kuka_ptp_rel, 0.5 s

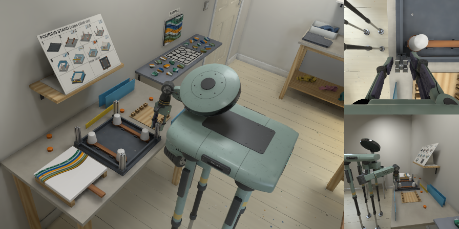R joints 110 96 -68 127 -57 98 -66, 471 -190 934, 0 26 -97, 100 -1 0, 42. Torso joints 609. Base. Camera -205 956 2085, 36 -70 -62, -84 -54 11

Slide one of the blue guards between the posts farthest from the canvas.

PTP_REL {A1 -0.58, A2 1.85, A3 3.21, A4 -1.99, A5 3.18, A6 1.86, A7 0.39}
